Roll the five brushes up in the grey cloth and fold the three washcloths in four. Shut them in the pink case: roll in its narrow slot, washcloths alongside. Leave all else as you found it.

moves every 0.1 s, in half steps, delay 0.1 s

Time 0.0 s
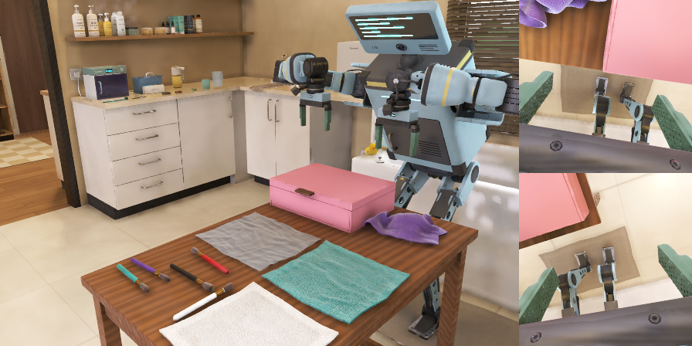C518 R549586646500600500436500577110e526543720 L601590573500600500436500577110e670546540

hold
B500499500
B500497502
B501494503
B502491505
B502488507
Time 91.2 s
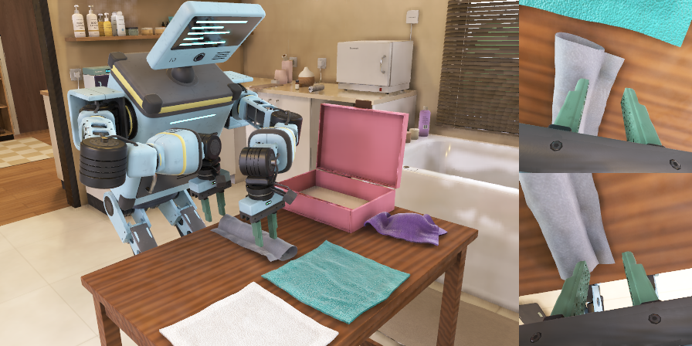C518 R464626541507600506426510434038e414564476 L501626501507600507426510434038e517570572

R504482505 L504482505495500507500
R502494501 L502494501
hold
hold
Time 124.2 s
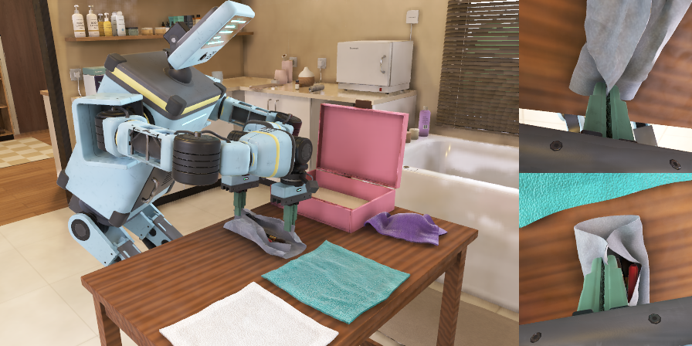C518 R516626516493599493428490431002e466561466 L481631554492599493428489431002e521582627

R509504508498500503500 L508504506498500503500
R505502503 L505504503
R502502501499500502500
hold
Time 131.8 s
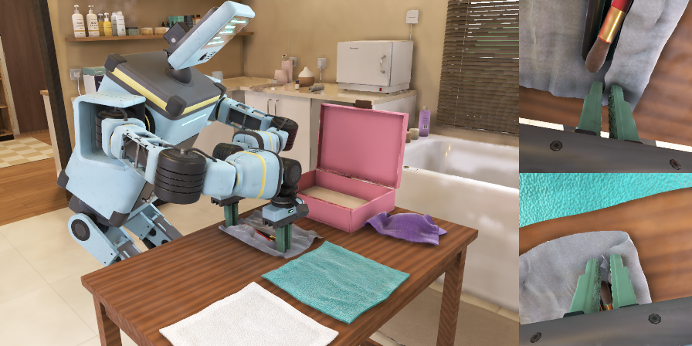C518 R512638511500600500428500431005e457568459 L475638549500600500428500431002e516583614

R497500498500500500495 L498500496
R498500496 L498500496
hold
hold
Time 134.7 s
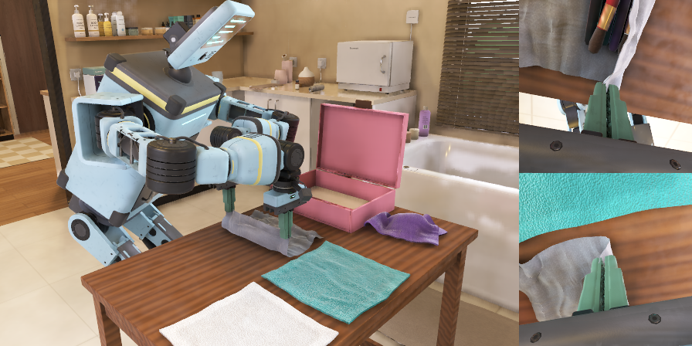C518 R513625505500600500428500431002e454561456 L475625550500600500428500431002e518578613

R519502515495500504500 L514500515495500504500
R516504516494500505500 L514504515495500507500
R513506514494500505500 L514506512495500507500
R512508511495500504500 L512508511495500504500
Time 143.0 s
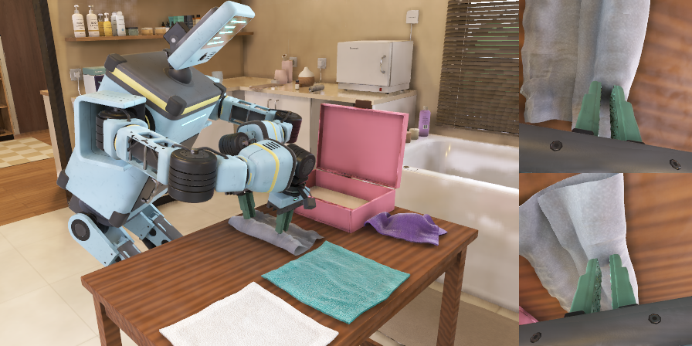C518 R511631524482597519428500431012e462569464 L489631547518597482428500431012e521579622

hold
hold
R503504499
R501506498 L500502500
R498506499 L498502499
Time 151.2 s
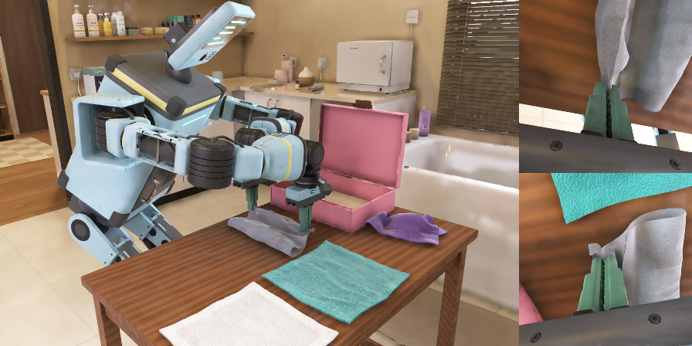C518 R526629524499600499428499431002e470565471 L490629562500600500428500431002e523579631

R479486478 L479484478
R476490479 L477490477
R476494479 L477494477
R476498479 L476498479
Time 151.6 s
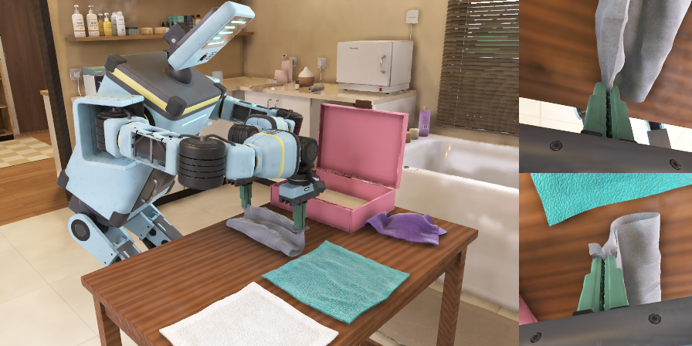C518 R522626520499600499428499431002e467563467 L486626558500600500428500431002e522579626

R479502481 L478502480499500502500e493496475
R481504482 L481504482
R486504485 L486504485
R488504489 L490504490
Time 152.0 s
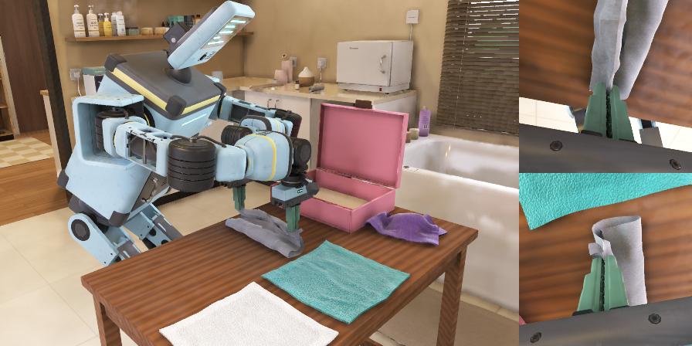C518 R518626515499600499428499431002e462563463 L481626553500600500428500431002e520578620

L493502495
L498500499
hold
R500500500
hold
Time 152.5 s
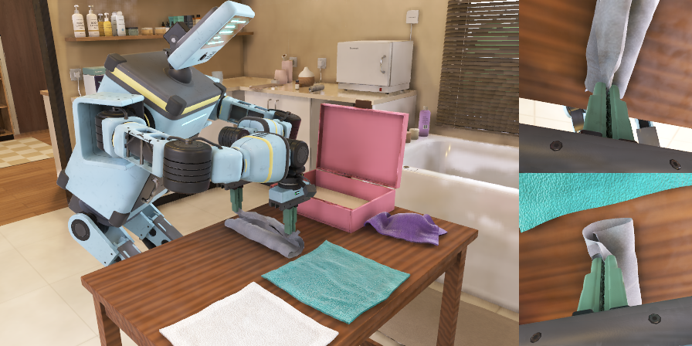C518 R516627514499600499428499431002e461563462 L480627552499600500428499431002e519579618

R498500499 L498500499
R496500495 L496502495
R493502493 L493502493
R491504492 L491504492
R490504490 L490504490
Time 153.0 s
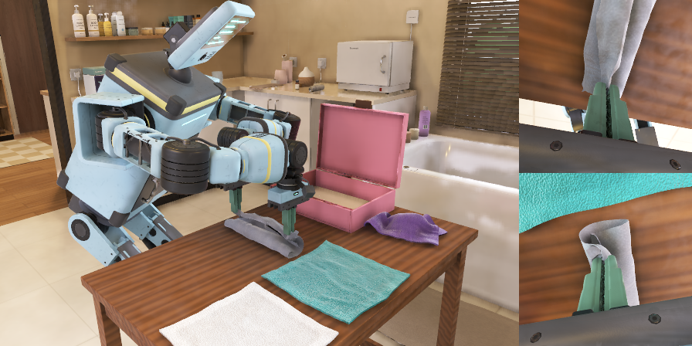C518 R515627513499600499428499431002e460563461 L479627551499600500428500431002e519579617

R490504490 L490504490
R490506490 L490504490
R490506490 L490506490
R490506490 L490508490
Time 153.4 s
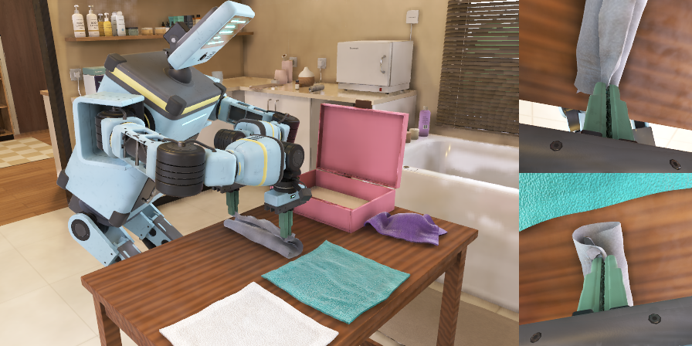C518 R513628511499600499428499431002e457564459 L476628549499600500428500431002e518580614

R491508492 L491508492
R493508493 L493508493
R496506495 L493506495
R497504498
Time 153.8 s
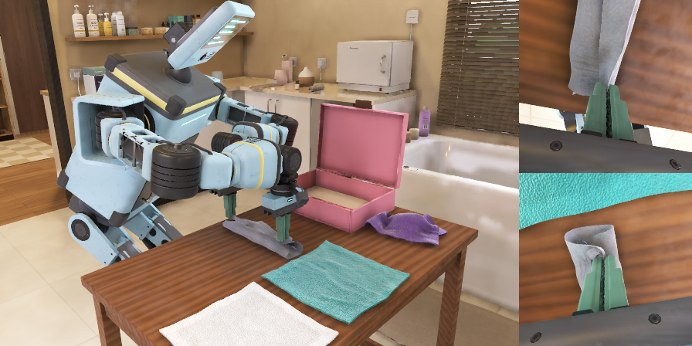C518 R511630509499600499428499431002e455565457 L475630547499600500428500431002e516581612

hold
hold
L498502499
R496504495 L496506495
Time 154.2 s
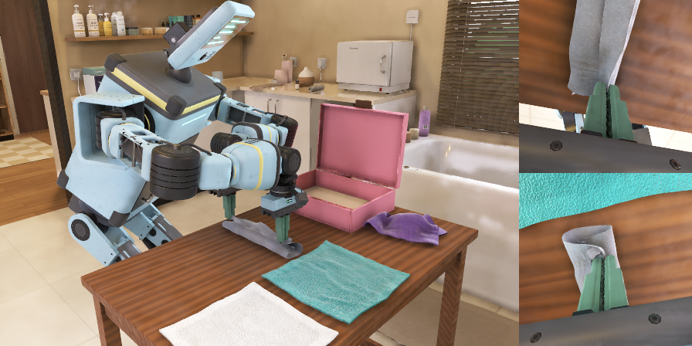C518 R511630509499600499428499431002e455565457 L474630547499600500428500431002e516581612

R491508492 L491508492
R490512490 L490512490
R491514492 L493514493
L496508495
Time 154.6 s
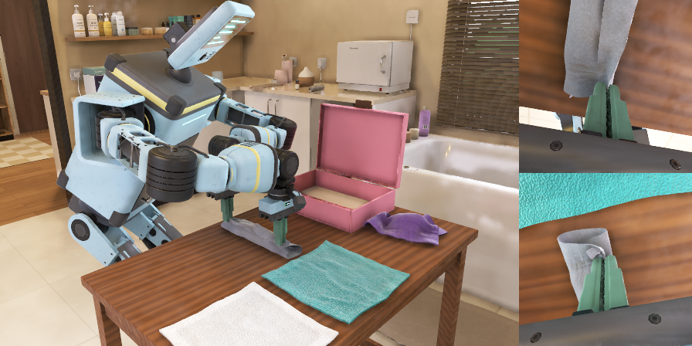C518 R509632507499600499428499431002e453565456 L473632545499600500428500431002e515582610

L498502499
R500500500
hold
hold
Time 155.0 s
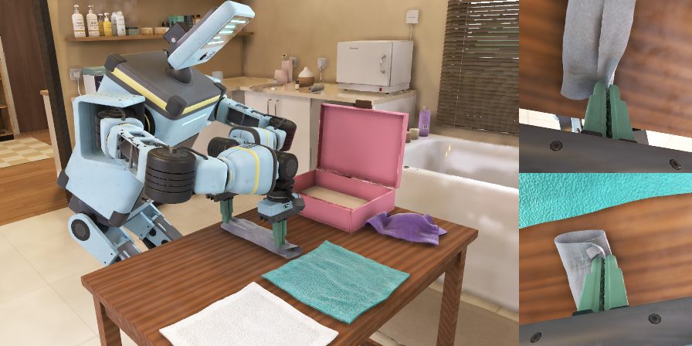C518 R509633507499600499428499431002e453566456 L472633545499600500428499431002e515583610

hold
hold
R495504494 L495504494
R488508489 L488508489
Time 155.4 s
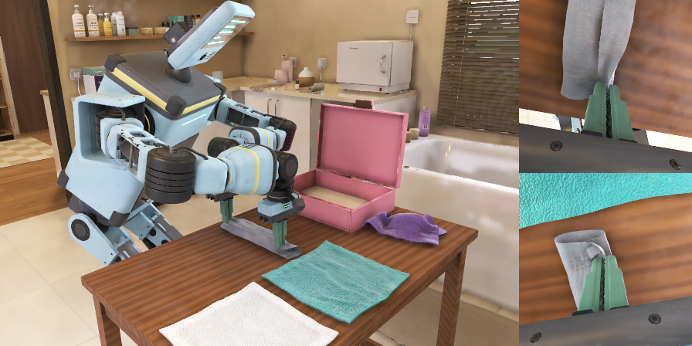C518 R509633507499600499428499431002e453566456 L472633545499600500428500431002e515583610

R485512487 L485512487
R486512488 L487514486
R493508493
hold
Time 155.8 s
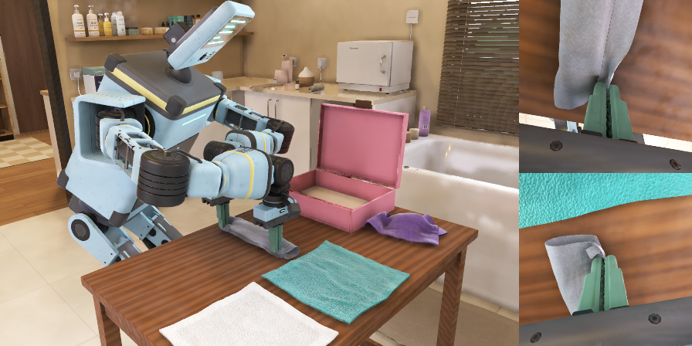C518 R506635504499600499428499431002e450567454 L470635542500600500428500431002e513584607

hold
hold
hold
R500500500500500500512 L500500500500500500512
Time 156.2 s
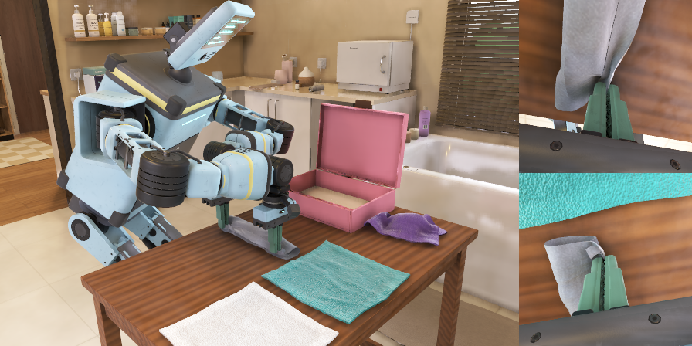C518 R506635504499600499428499431002e449567454 L470635542499600500428500431002e512584607

hold
hold
hold
hold
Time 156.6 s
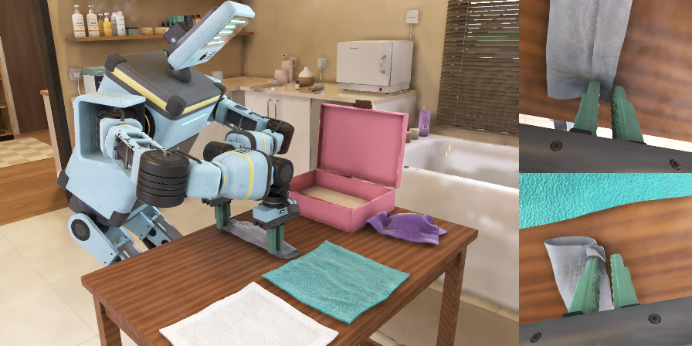C518 R506635504499600499428499431014e449567454 L470635542499600500428500431014e512584607

hold
R500500500500500500508 L498500499500500500507
R495498494 L493498495
R490492490500500500520 L490492490500500500519
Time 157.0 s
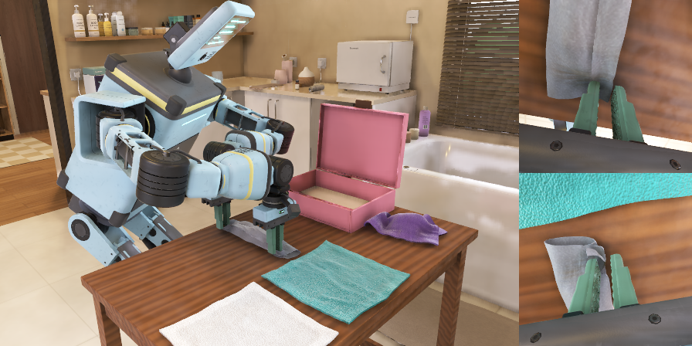C518 R506635504499600499428499431020e449567454 L469635542499600500428500431021e512584607

R491474492e488484492 L490476490
R496460495500500500515e491474492 L495462494500500500515
R502460501 L503462502
R507470507500500500517 L509468508500500500517
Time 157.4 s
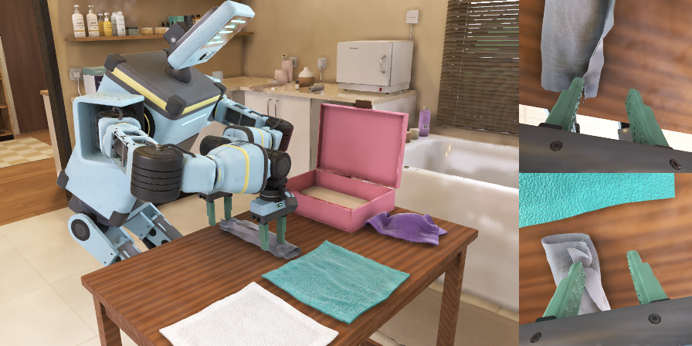C518 R504629503499600499428499431049e447564452 L468629541499600500428499431049e512582604

R515476513 L515476513
R517484517500500500507 L516484516502500501508
R514492515 L515492513
R510496510 L510496510
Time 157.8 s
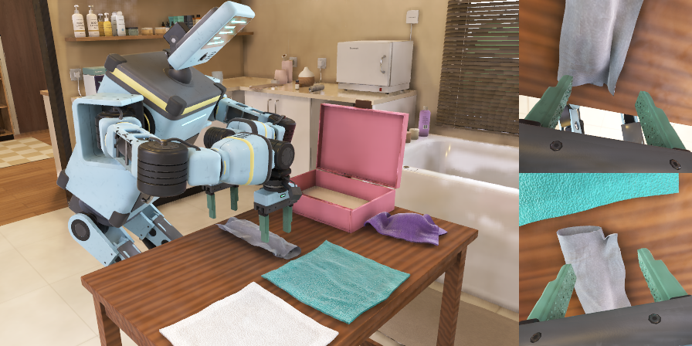C518 R507625506500600499428499431069e450562454 L471625543499600500428500431071e514580606

hold
R502500501 L502500501
hold
hold
R512506504500500500504 L509506508500500500503
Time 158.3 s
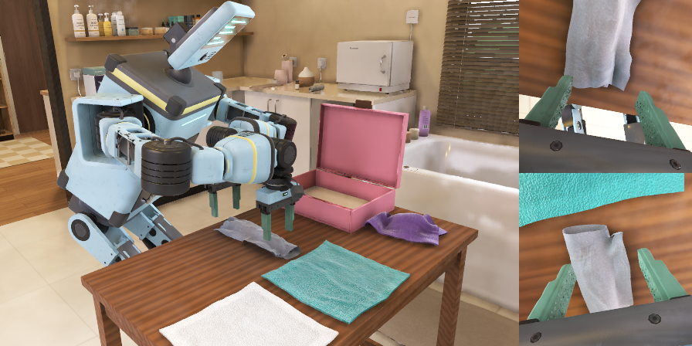C518 R508624506500600499428499431069e452562455 L472625544499600500428500431071e515579608

R523516506500500500506 L516514516500500500506
R523528509 L518528520e511506527
R517540507 L516540516
R509548504 L510548510
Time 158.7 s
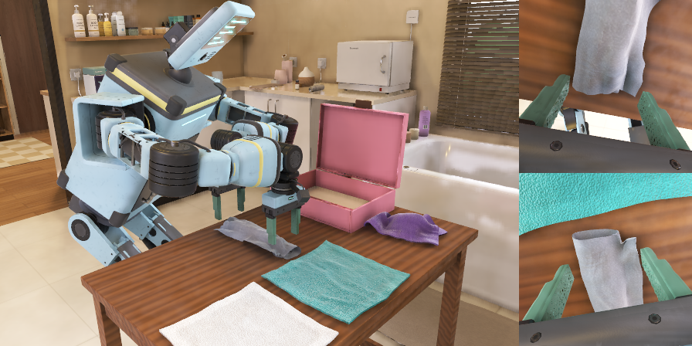C518 R512629508500600499428499431075e455563457 L475629548499600500428500431077e516580611

R503550502 L504550505
R500540500 L502540501
R500528500 L500528500498500499497
hold
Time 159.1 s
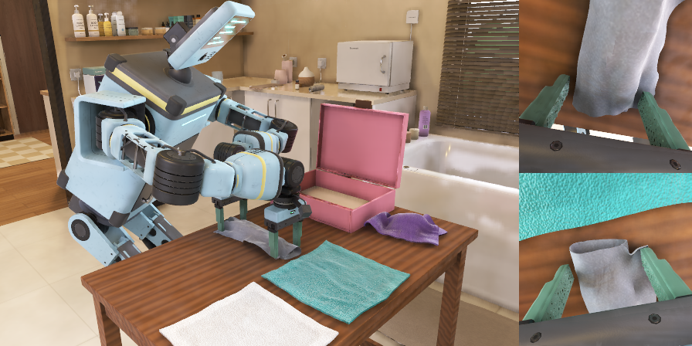C518 R513638508500600499428499431075e456568458 L476638548499600500428500431077e516585614

R499504502 L500504500500500500500
hold
hold
hold
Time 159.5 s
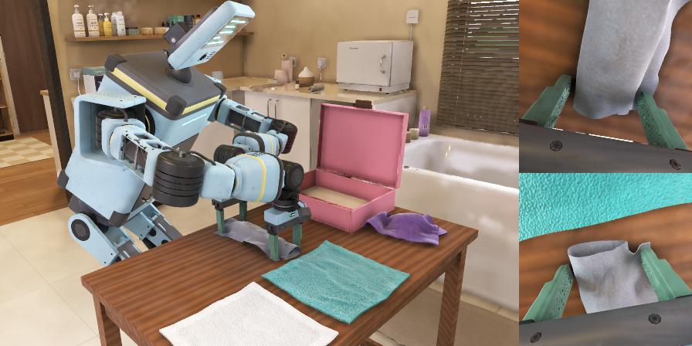C518 R513639508500600499428499431075e456569459 L476639548499600500428500431074e516586615

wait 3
R501502498 L500502500
hold
R500504500500500500488 L500502500500500500491
hold
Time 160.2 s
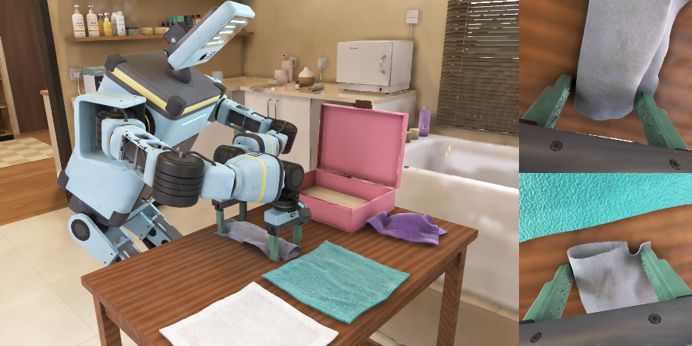C518 R513639508500600499428499431075e456569458 L476639548499600500428500431073e516586615

hold
L500502500
hold
L500504500
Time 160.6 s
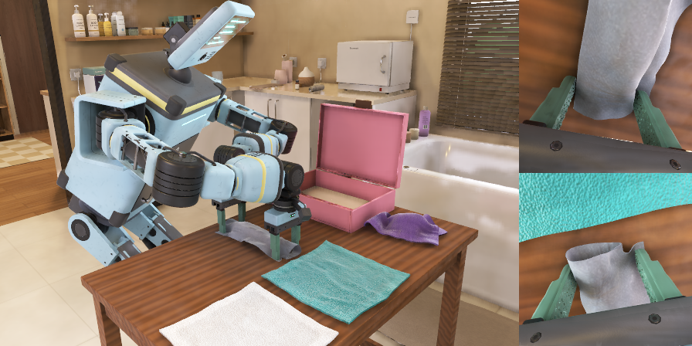C518 R513639508500600499428499431064e456569459 L476640548499600500428499431065e516586615

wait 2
L499502502
hold
R500502500
L502502501
hold
L500502500501500498497
hold
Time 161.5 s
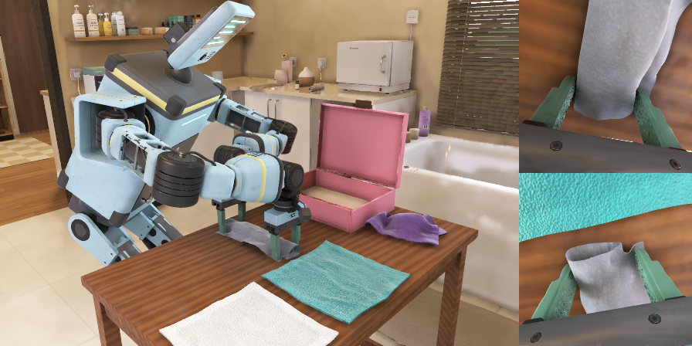C518 R513639508500600499428499431063e456569459 L476640548499600500428499431065e516586615

hold
R500502500502500501490 L502502501502500501490
L502502501502500501490
hold
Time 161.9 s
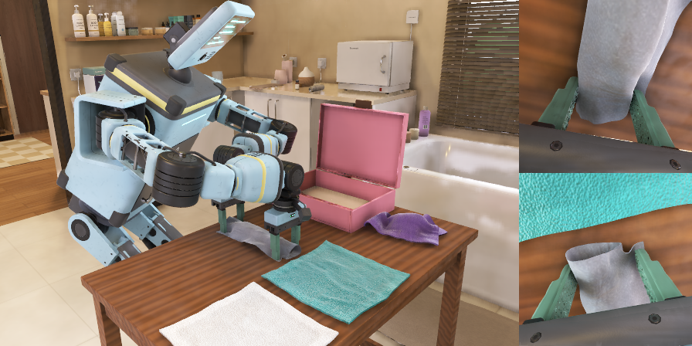C518 R513640508499600499428499431061e456569459 L476640548499600500428499431052e516586615

hold
R500502500500500500490 L502502501501500498490
L502502501501500498490
hold
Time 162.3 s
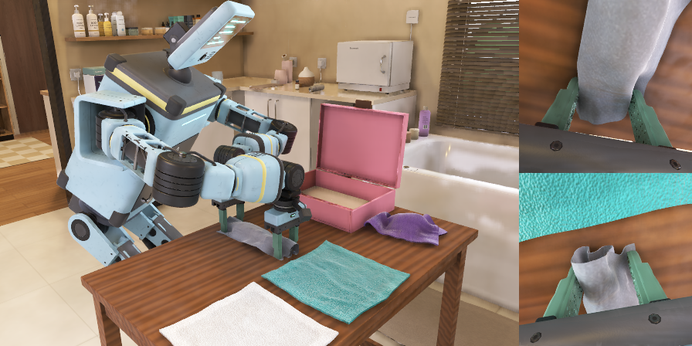C518 R513639508499600500428499431044e456569459 L476640548499600500428500431045e516586615

hold
R502502501501500498490 L500502500500500500490
L500502500500500500490
R500504500
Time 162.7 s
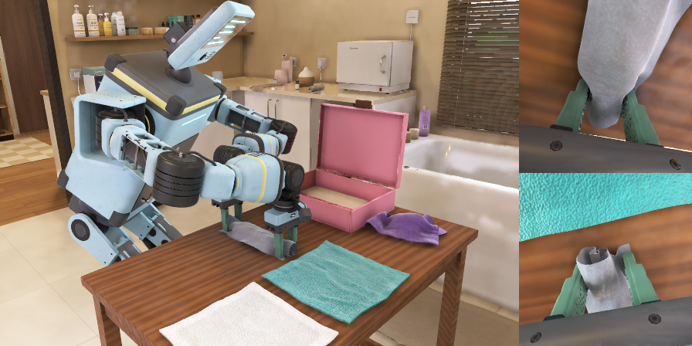C518 R513639508499600500428499431034e456569459 L476640548499600500428500431032e516586615

hold
R500502500500500500490 L502504501500500500490
L502502501500500500490
hold
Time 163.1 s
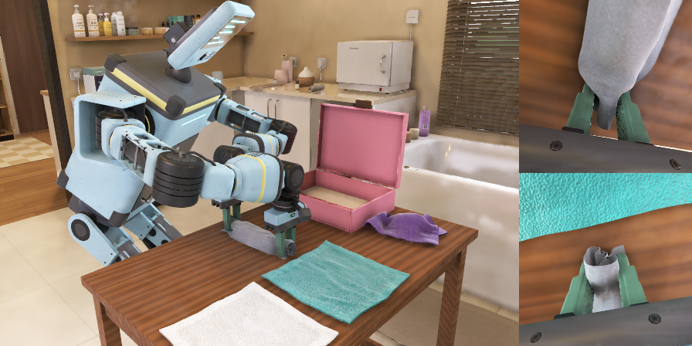C518 R513639508499600499428499431024e456569459 L476640548499600500428499431023e516586615

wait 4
L500504500
hold
L500502500
hold
hold
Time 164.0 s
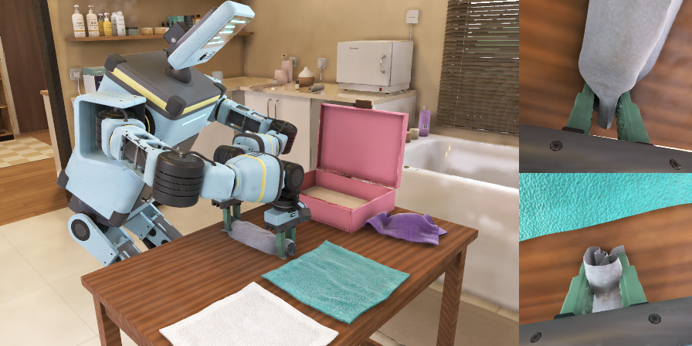C518 R513639508499600499428499431024e456569459 L476640548499600500428499431023e516586615

hold
hold
hold
hold
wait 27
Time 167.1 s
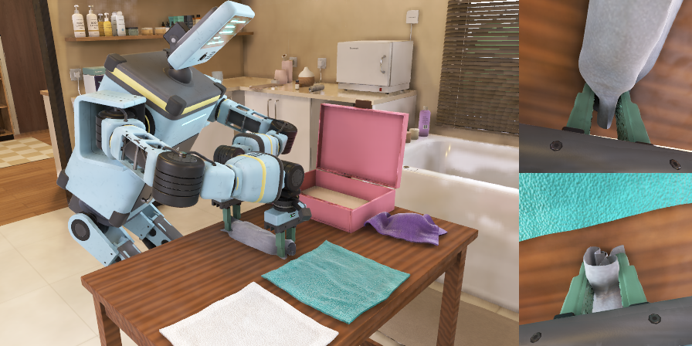C518 R513639508499600499428499431024e456569459 L476640548499600500428499431023e516586615

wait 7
R500500500500500500490 L500502500500500500490
R500502500
hold
R501502498500500500497
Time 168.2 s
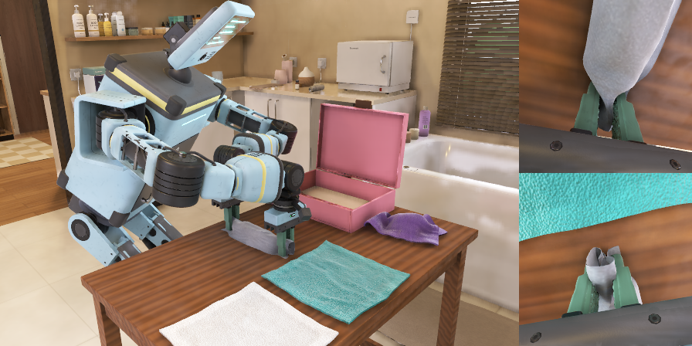C518 R513639508499600499428499431015e456569459 L476640548499600500428499431014e516586615

hold
hold
R500502500500500500494 L500502500501500498493
R500502500500500500494 L500502500501500498493
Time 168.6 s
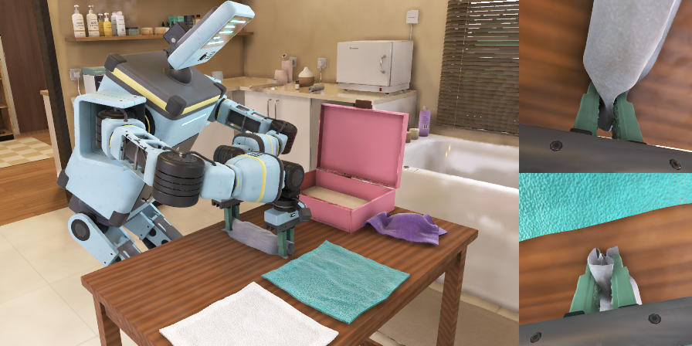C518 R513639508499600499428499431007e456569459 L476640548499600500428499431014e516586615

L500502500502500501494
hold
L502504501
hold
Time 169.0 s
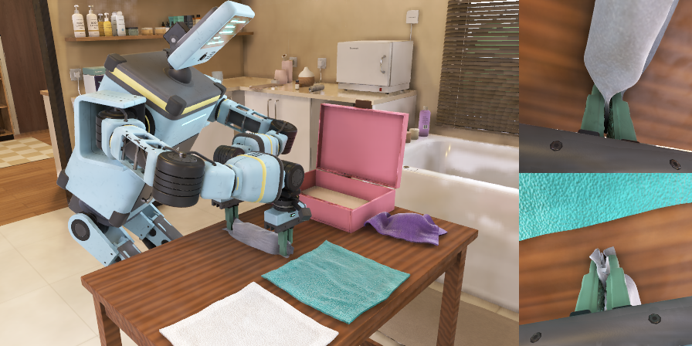C518 R513639508499600499428499431005e456569459 L476640548499600500428500431005e515586614

L502502501500500500490
hold
hold
hold
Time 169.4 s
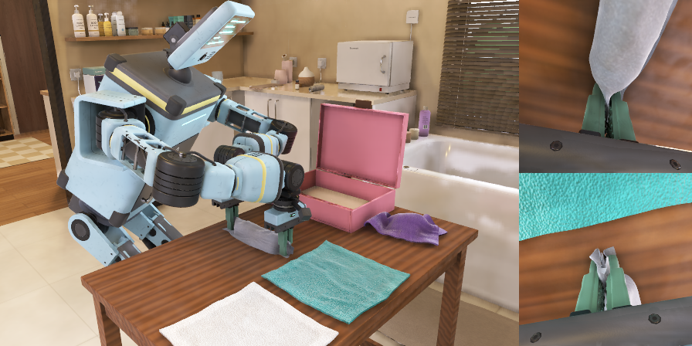C518 R513639508499600499428499431005e456569459 L476640548499600500428499431004e516586615

hold
hold
hold
hold
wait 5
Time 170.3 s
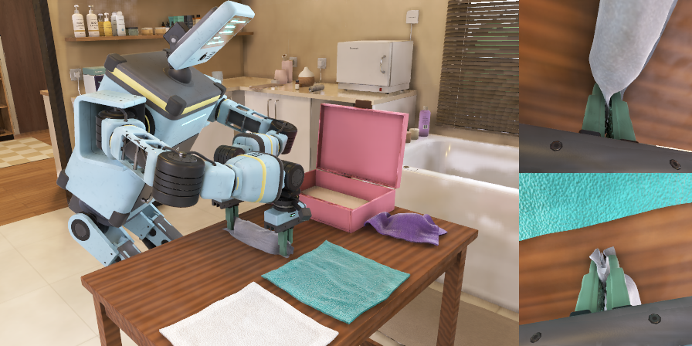C518 R513639508499600499428499431005e456569459 L476640548499600500428499431004e516586615

hold
hold
hold
hold
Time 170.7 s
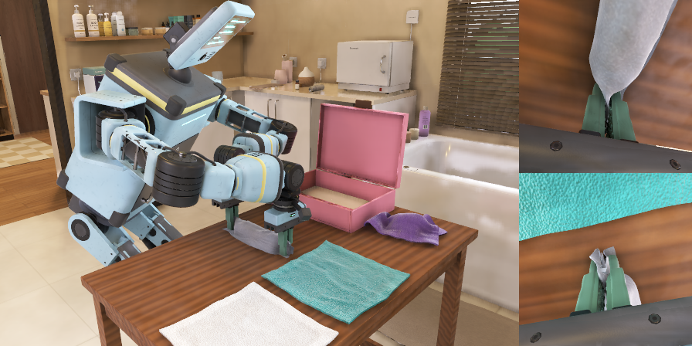C518 R513639508499600499428499431005e456569459 L476640548499600500428499431004e516586615

hold
hold
hold
hold
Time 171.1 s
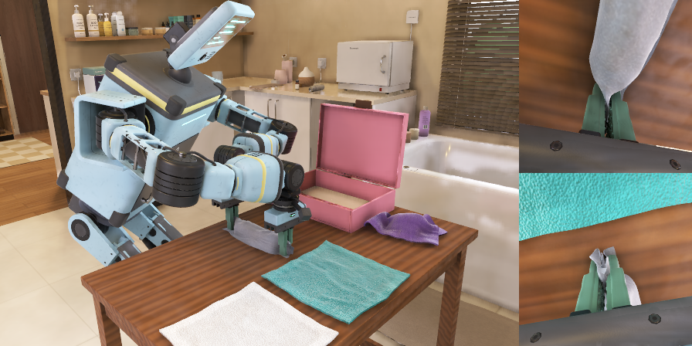C518 R513639508499600499428499431005e456569459 L476640548499600500428499431004e516586615

hold
hold
hold
hold
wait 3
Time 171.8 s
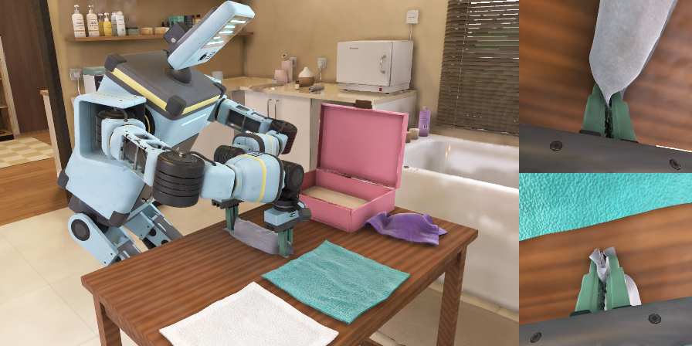C518 R513639508499600499428499431005e456569459 L476640548499600500428499431004e516586615

hold
hold
hold
hold
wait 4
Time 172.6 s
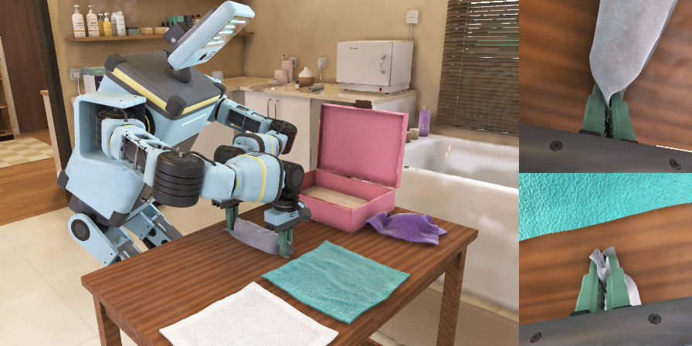C518 R513639508499600499428499431005e456569459 L476640548499600500428499431004e516586615

hold
hold
hold
hold
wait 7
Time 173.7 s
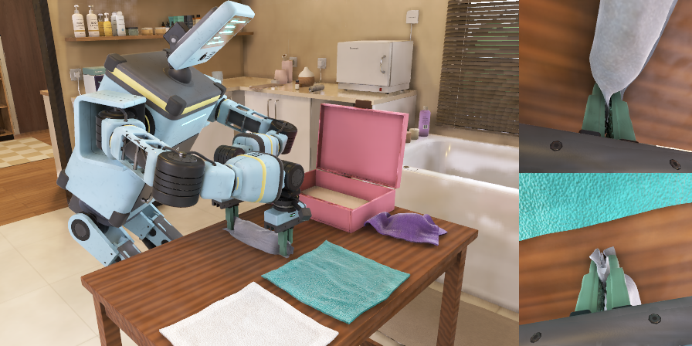C518 R513639508499600499428499431005e456569459 L476640548499600500428499431004e516586615

hold
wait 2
R503492499501500498500 L500494500501500498500
R503480499 L500482500
R504466501 L500468500499500497500
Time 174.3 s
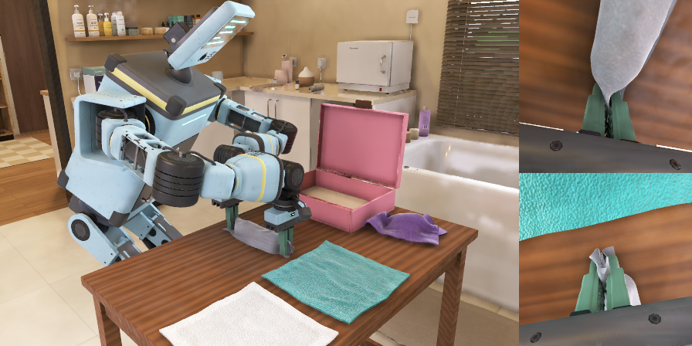C518 R513638508500600500428500431005e456569458 L476639548500600500428500431004e516586615

R505460503 L502458501
R504456505 L502456504
R505456506 L504458505
R508458506 L507458507
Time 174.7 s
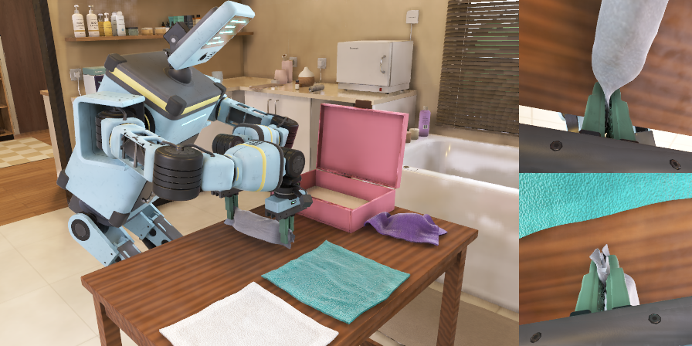C518 R514630509500600500428500431005e456566458 L476630549501600500428500431004e517582614

R510462510 L509462508
R515464513 L514464512
R519468518 L517468517
R521472519 L519472518e514480522
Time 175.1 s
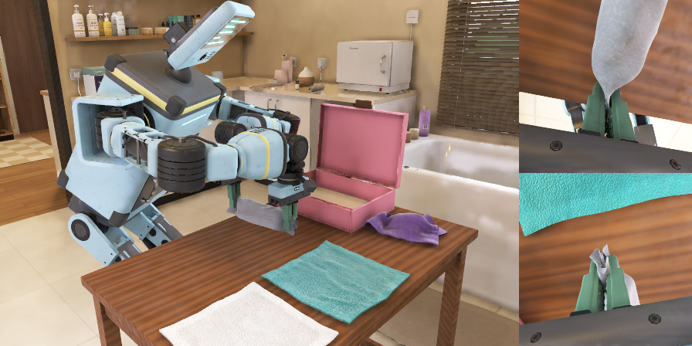C518 R517622511500600500428500431005e458562459 L479622551501600500428500431004e518578615

R519476518 L519476518e515468520
R516482516 L514482515e513464516
R514488512 L512488511e510470514
R508494506501500498500 Le506482509
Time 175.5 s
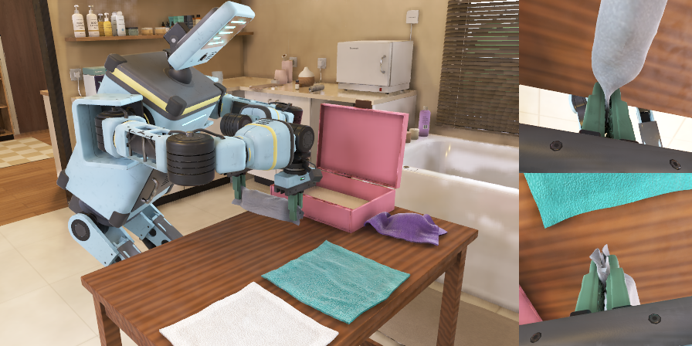C518 R520617515500600500428500431005e462560463 L482617555501600500428501431004e521572620

hold
L499500502
R500500500
hold
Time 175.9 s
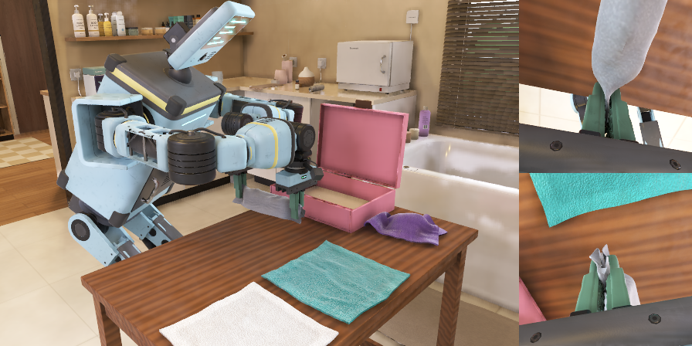C518 R521617515500600500428500431005e463560463 L483617555501600500428500431004e522570621

hold
R505496506 L507496505
R515492513 L515492513
R526488523 L525488524
R533486533 L533486533
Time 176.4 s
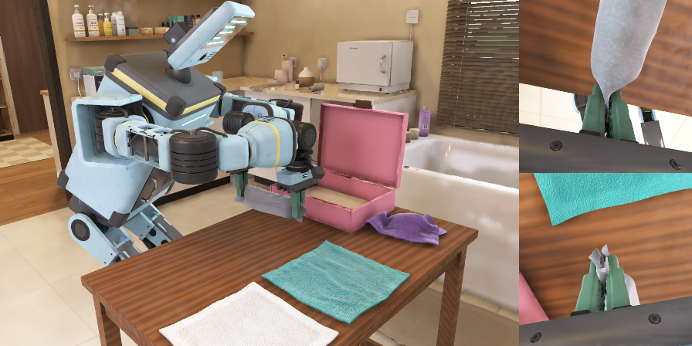C518 R522616517500600500428500431005e465559465 L484616556501600500428501431004e523570623

R540486537 L538486536
R540490537 L539490539
R540494537 L539494539
R539496539 L540496537
